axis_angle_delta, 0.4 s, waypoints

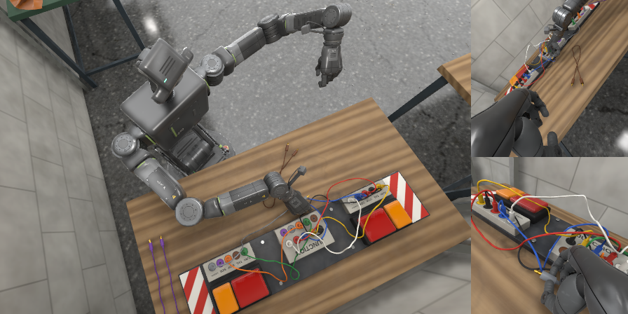R 667 84 865, 9 38 -92, 98 -22 0, 0, tips 18 40 105, 18 61 107, 6 45 63, -10 42 56, -22 42 51. L 419 473 1042, 0 0 -100, -70 71 0, 15, tips 17 -25 106, 17 -68 108, 6 -43 75, -10 -40 66, -21 -39 60. Base. Camera 552 -159 1781, -23 21 -95, 76 65 -4

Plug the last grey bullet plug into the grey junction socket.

right position: 0.7 -2.1 9.0; rotation: -0.64 0.03 0.76 26.3; thumb: 0.3 2.5 -1.9; index: 0.6 -2.5 -1.8; middle: 0.0 0.0 0.1; ring: 0.0 0.0 -0.1; little: 0.1 -0.1 0.1
left position: 0.0 0.0 0.0; rotation: 0.97 -0.14 0.22 0.1; gripper: 1.6; thumb: 0.0 -0.1 0.0; index: 0.0 0.0 0.0; middle: 0.0 0.0 0.0; ring: 0.0 0.0 0.0; little: 0.0 0.1 0.0
base: 0.0 0.0 0.0
